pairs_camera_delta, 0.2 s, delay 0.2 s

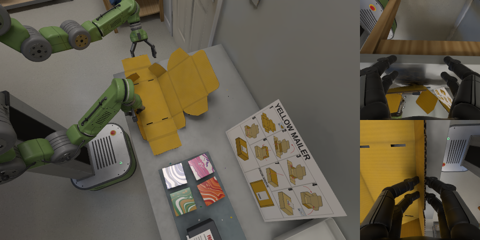R -216 -51 891, -6 21 98, -93 33 -13, 0, tips 18 -6 145, 18 6 146, -18 6 147, -18 -6 146. L -202 -357 1065, 19 83 52, 94 -32 15, 93, tips 19 55 147, 18 -54 147, -18 -55 147, -18 54 146. Base. Camera 885, 3 -37 -93

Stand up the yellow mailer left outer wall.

R: position x=-4 y=+3 z=+31 rotation rx=-7.7 ry=+2.0 rz=-2.1 grip=+1 thumb thumb_x=+0 thumb_y=+24 thumb_z=-14 index index_x=+0 index_y=-42 index_z=-34 middle middle_x=+0 middle_y=-43 middle_z=-34 ring ring_x=+0 ring_y=+39 ring_z=-27 | L: position x=+11 y=+29 z=-12 rotation rx=+0.0 ry=+0.0 rz=-0.1 grip=+1 thumb thumb_x=+0 thumb_y=+0 thumb_z=+0 index index_x=+0 index_y=+0 index_z=+0 middle middle_x=+0 middle_y=+0 middle_z=+0 ring ring_x=+0 ring_y=+0 ring_z=+0 | base forward=+0 left=+0 turn_left=+0.0
